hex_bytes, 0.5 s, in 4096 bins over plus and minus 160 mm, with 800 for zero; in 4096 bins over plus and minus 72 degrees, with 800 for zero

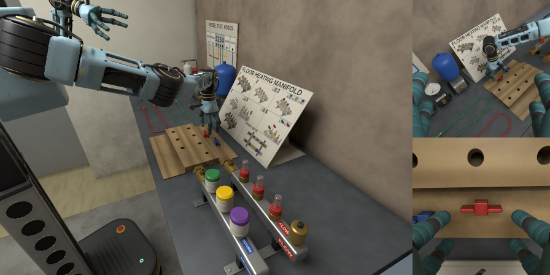R -1 471 823, 1 100 -4, -38 5 93, 66, tips 18 -41 131, 19 41 131, -19 41 131, -19 -41 131. L -359 65 934, 89 44 -15, -28 24 -93, 112, tips 19 66 131, 19 -66 131, -19 -66 131, -19 66 131. Base. Camera 514, -2 54 84, 100 4 0

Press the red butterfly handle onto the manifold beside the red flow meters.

7FF8048B98078017FE69A800800800800800800800800800800800800800800800800800800000800800800800800800800800800800800800800800800
